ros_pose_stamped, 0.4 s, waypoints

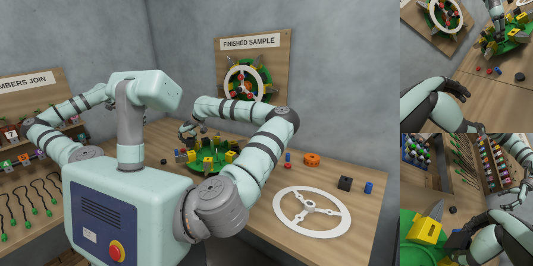R 488 85 965, 34 9 -94, -28 96 0, 28, tips 12 18 105, 19 58 106, 6 58 105. L 469 367 1019, -1 -1 -100, -82 57 0, 49, tips 13 -9 104, 20 -70 105, 5 -70 105. Base. Camera -178 -394 1363, 77 49 -41, 49 -87 -11
right_pose: {position: {x: 0.4884, y: 0.0847, z: 0.9655}, orientation: {x: -0.139, y: 0.974, z: 0.023, w: 0.175}}
right_gripper: {position: 0.0281}
right_thumb: {thumb_x: 0.0121, thumb_y: 0.0176, thumb_z: 0.1047}
right_index: {index_x: 0.0195, index_y: 0.0581, index_z: 0.1055}
right_middle: {middle_x: 0.0062, middle_y: 0.0584, middle_z: 0.1052}
left_pose: {position: {x: 0.4685, y: 0.3673, z: 1.0189}, orientation: {x: 0.461, y: -0.887, z: 0.001, w: 0.005}}
left_gripper: {position: 0.0485}
left_thumb: {thumb_x: 0.0128, thumb_y: -0.0088, thumb_z: 0.1043}
left_index: {index_x: 0.0200, index_y: -0.0698, index_z: 0.1055}
left_middle: {middle_x: 0.0054, middle_y: -0.0700, middle_z: 0.1052}
base: {forward: 0.0000, left: 0.0000, turn_left: 0.000}

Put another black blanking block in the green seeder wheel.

right_pose: {position: {x: 0.4875, y: 0.0847, z: 0.9622}, orientation: {x: -0.139, y: 0.975, z: 0.024, w: 0.175}}
right_gripper: {position: 0.0130}
right_thumb: {thumb_x: 0.0161, thumb_y: 0.0456, thumb_z: 0.0947}
right_index: {index_x: 0.0179, index_y: 0.0436, index_z: 0.1015}
right_middle: {middle_x: 0.0052, middle_y: 0.0447, middle_z: 0.1002}
left_pose: {position: {x: 0.4680, y: 0.3675, z: 1.0192}, orientation: {x: 0.461, y: -0.887, z: 0.001, w: 0.004}}
left_gripper: {position: 0.0484}
left_thumb: {thumb_x: 0.0127, thumb_y: -0.0085, thumb_z: 0.1052}
left_middle: {middle_x: 0.0055, middle_y: -0.0700, middle_z: 0.1052}
